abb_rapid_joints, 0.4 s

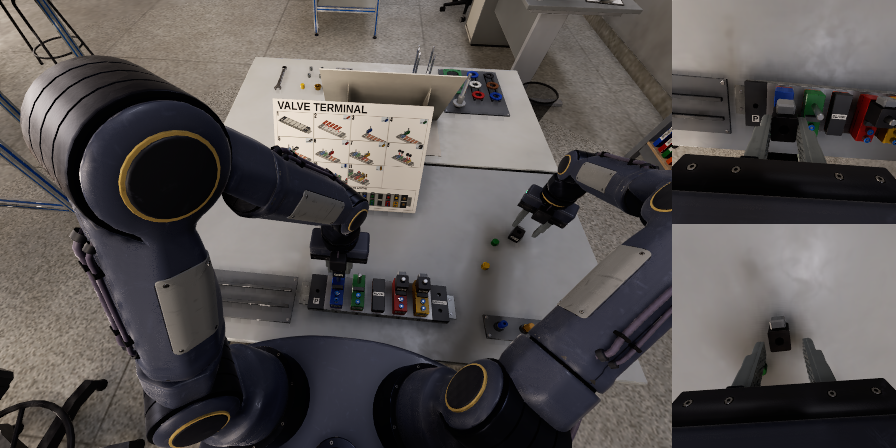R joints 32 48 6 70 -27 56 21, 524 -466 59, -1 0 -100, -56 -83 1, 43. L joints -53 35 -22 121 -7 39 40, 323 26 133, -1 0 -100, -1 -100 0, 28. Torso joints 557. Base. Head 6 57. Camera 43 5 738, 54 5 -84, 10 -100 0
T_ROB_R: MoveAbsJ [31.6,47.6,6.1,69.8,-27.4,56.5,20.5], vmax, fine, tool0;
T_ROB_R: g_MoveTo 42.6;
T_ROB_L: MoveAbsJ [-53.5,34.9,-21.7,120.6,-6.7,38.6,39.6], vmax, fine, tool0;
T_ROB_L: g_MoveTo 27.6;
Set_torso [557.0];
Set_base [0.0,0.0,0.0];
Set_head [5.6,56.7];

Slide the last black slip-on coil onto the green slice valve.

T_ROB_R: MoveAbsJ [31.4,47.4,6.1,70.2,-27.4,56.2,20.8], vmax, fine, tool0;
T_ROB_L: MoveAbsJ [-53.3,34.8,-21.8,120.7,-6.8,38.5,39.4], vmax, fine, tool0;
T_ROB_L: g_MoveTo 0.0;
Set_base [0.1,0.0,0.0];
